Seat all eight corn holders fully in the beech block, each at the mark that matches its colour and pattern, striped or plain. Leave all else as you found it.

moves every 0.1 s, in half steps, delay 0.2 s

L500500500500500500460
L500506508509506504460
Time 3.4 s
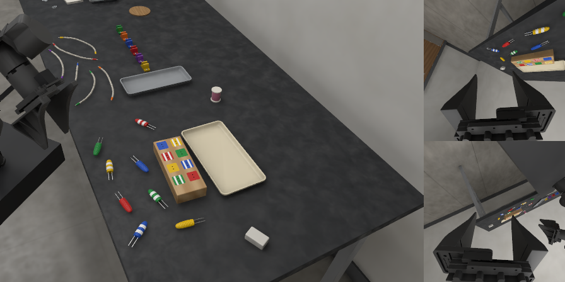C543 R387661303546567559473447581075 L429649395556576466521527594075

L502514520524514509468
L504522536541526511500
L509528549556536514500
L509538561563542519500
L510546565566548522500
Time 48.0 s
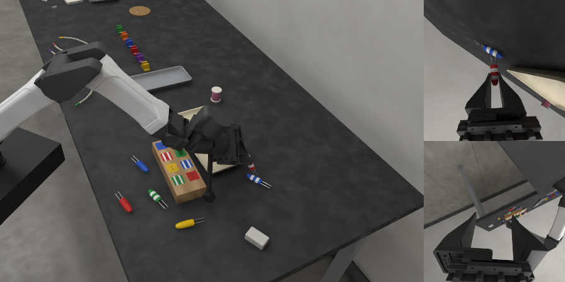C543 R387661303546567559473447581075 L541686422571552547430552548017

L501498487500498502500
L498490482502500502500
L495478477506502501500
L485476470509504504500
L478476466510504506500
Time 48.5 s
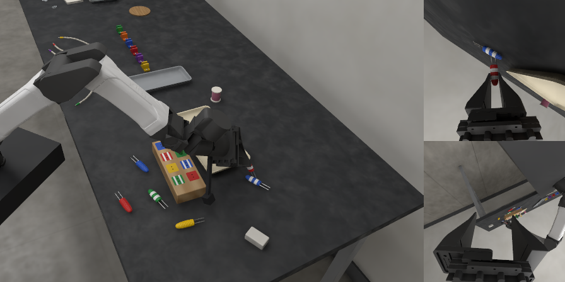C543 R387661303546567559473447581075 L541687420570553548429551549017

L473476463512504508500
L472474457512504508500
L469474451514504509500
L467476450514504509500
L464478448515504511500
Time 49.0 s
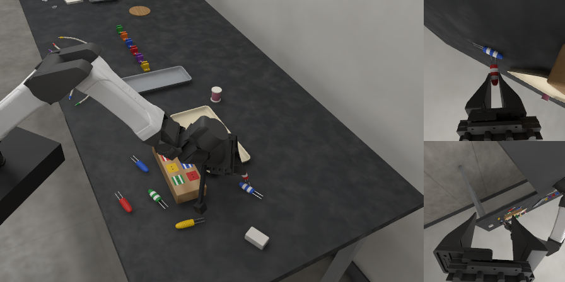C543 R387661303546567559473447581075 L535685412569553550428542554017

L464480448515504513500
L468474448515504511500
L471470449514504507500
L468474456509498504500
L462480465506492501500
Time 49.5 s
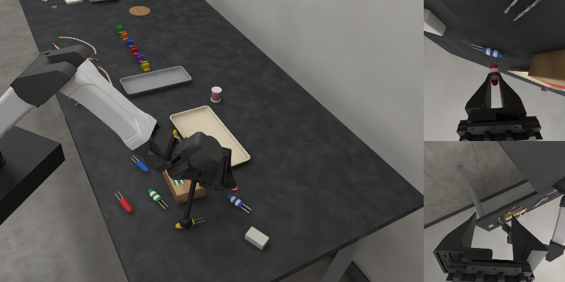C543 R387661303546567559473447581075 L527684399565554554426528561017

L459484472503490497500
L462484474502490498500
L469484478502492498500
L476482483502494498500
L491470496
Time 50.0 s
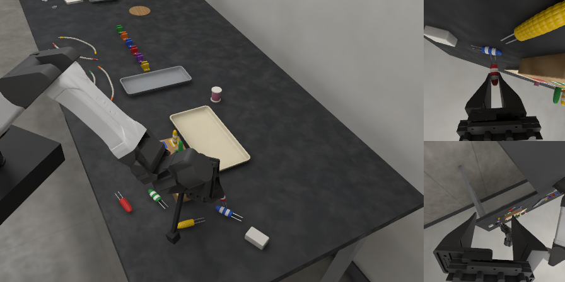C543 R387661303546567559473447581075 L520683392561554559422526557017

L506456507499496496500
L510442506
L511434504
L510442506
L510456506
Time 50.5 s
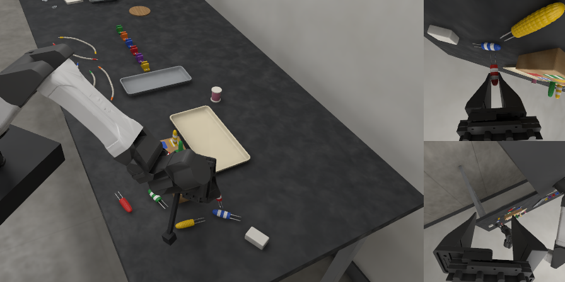C543 R387661303546567559473447581075 L518679392559554560421524556017

hold
hold
L497464513500502500500
L482456522501506504500
L465448538500514510500
L446450555503522516500
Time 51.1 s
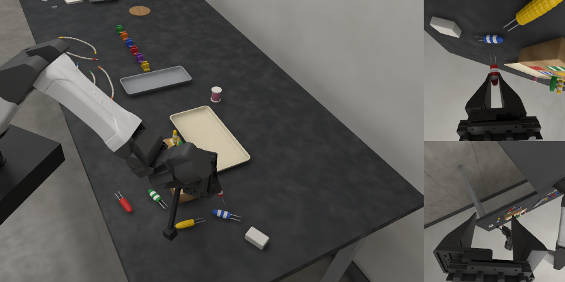C543 R387661303546567559473447581075 L518675393559554560421524557017

L426458573507532521500
L408472587508540527500
L399484592510546527500
L401494589513548522500
L411504579514544515500
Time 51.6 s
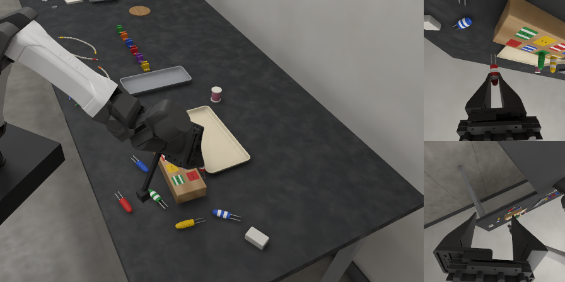C543 R387661303546567559473447581075 L505667406562560550431511572017

L428512565511538512500
L449518548508526507500
L466522534503516505500
L480530521501508506500
L488534511499504506500
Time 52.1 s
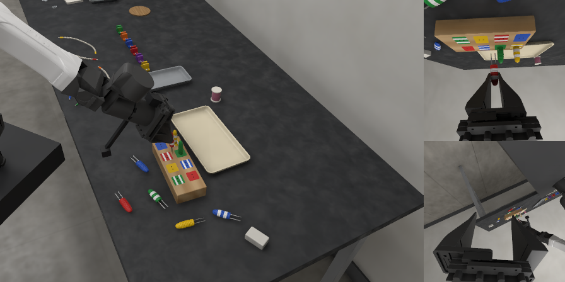C543 R387661303546567559473447581075 L487669423567565536456496590017

L493530506
hold
hold
hold
L497512503501500504500
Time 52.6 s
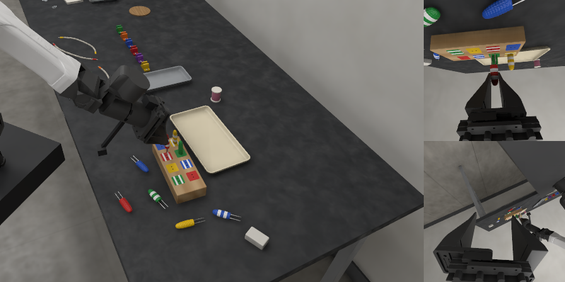C543 R387661303546567559473447581075 L484674426567567534459495591017

L498512502
L498510502500498502500
L499506504
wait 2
L498510502500500502500
L498516500501500504500
L498522500499500506500
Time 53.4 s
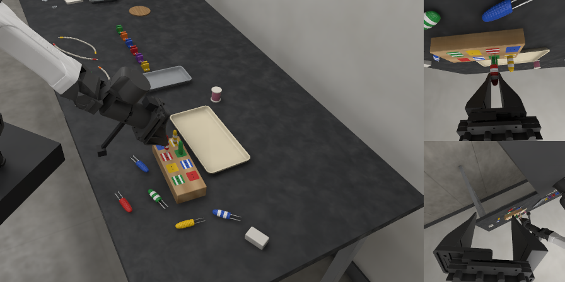C543 R387661303546567559473447581075 L484675426566567534459494591017

L497526503
L494528499499500506500
L491526498500500508500
L488522501500500510500
L484520501500500510500
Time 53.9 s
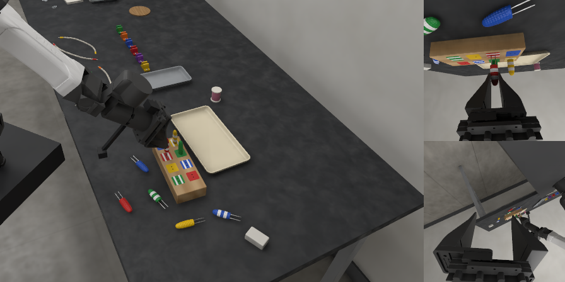C543 R387661303546567559473447581075 L484678425564569534459494591017

L484520499
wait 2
L488528501499500504500
L492536500500500500500
L491542498
L490540500500500502500
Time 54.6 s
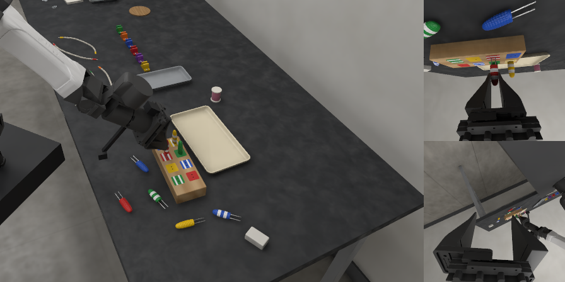C543 R387661303546567559473447581075 L484679426565569534459494591017

L490532500
L488526501
hold
hold
L494510499500500502515
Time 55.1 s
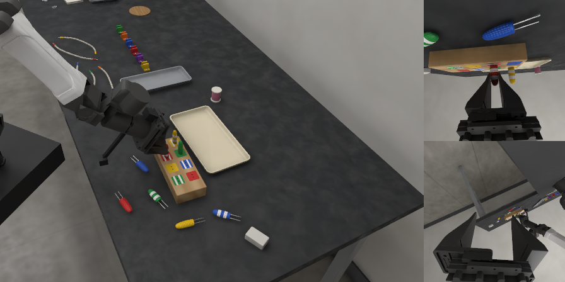C543 R387661303546567559473447581075 L484683426566567534459495591017

L502496500500500498500
L502496502
L502496500
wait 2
L501470494501500496504
L500448490
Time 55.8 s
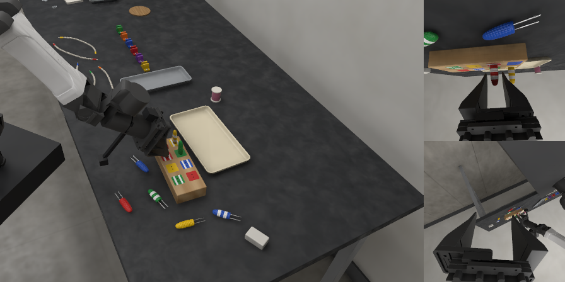C543 R387661303546567559473447581075 L484683426567566534459495591032

L501432484501502496500
L509434476500506498500
L526458460499514504500
L545486445497522513500
L570508427498528517500
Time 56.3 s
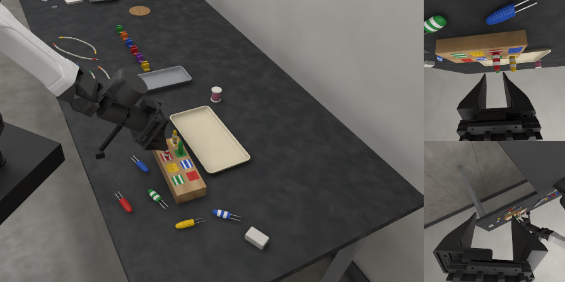C543 R387661303546567559473447581075 L484674423567566533461494592036

L588524415498532519500
L597538407498536519500
L596548405496536519500
L592556406496534519500
L585562410498534519500
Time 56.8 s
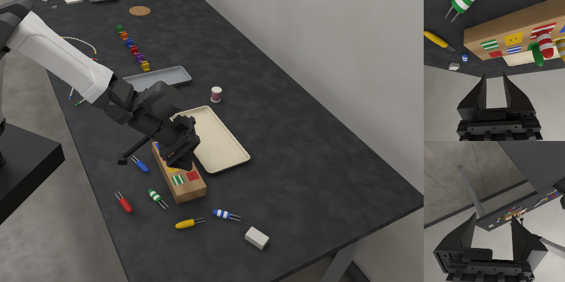C543 R387661303546567559473447581075 L505677404564576513487494599036

L571564421498530519500
L554560437499524515500
L538544457498516509500
L525526472499510504500
L517512484500506500500
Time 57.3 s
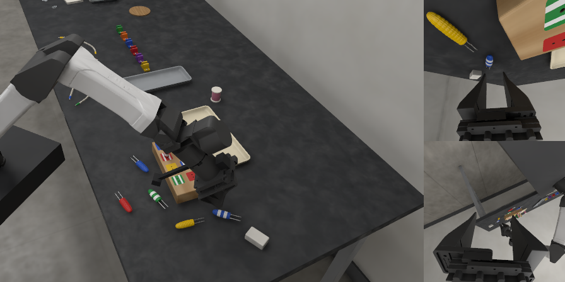C543 R387661303546567559473447581075 L520688389556583501506495600036

L512508489
hold
hold
hold
hold
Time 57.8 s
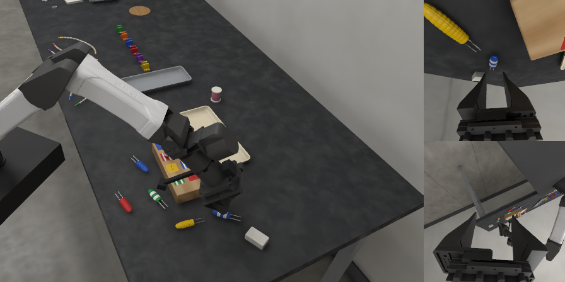C543 R387661303546567559473447581075 L524688387557582499509495600036

L498530500
L497546507500502502500
L495556505
L493554506
L493546508
L495538507
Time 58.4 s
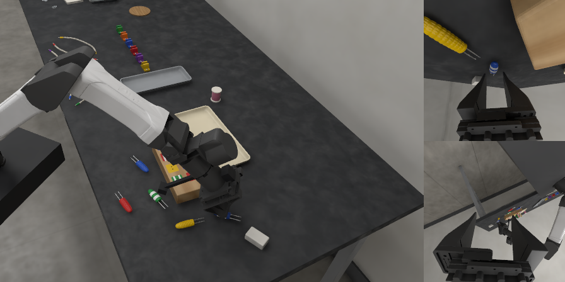C543 R387661303546567559473447581075 L524693388558582499509495599036

hold
L493524506499500504500
hold
hold
L495520507501500504464
hold
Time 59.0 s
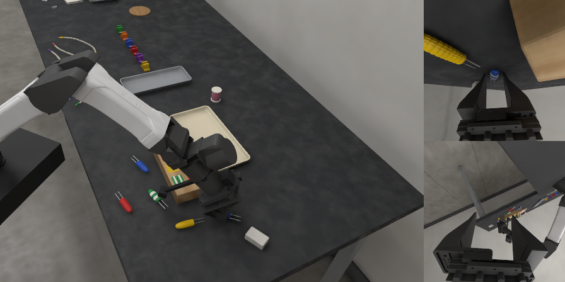C543 R387661303546567559473447581075 L524695388557582498509496600036

L495520505
hold
hold
hold
hold
hold
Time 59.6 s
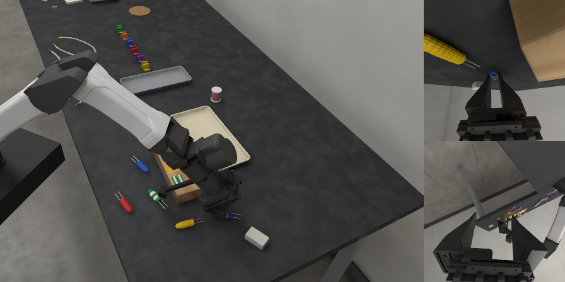C543 R387661303546567559473447581075 L524696388557582498509496599016

L495484507500502500500
L492450508500504498500
L470430515500512502500
L445422522501522506500
L423424531502532508500
L404432537502540508500
L384452540500546510500
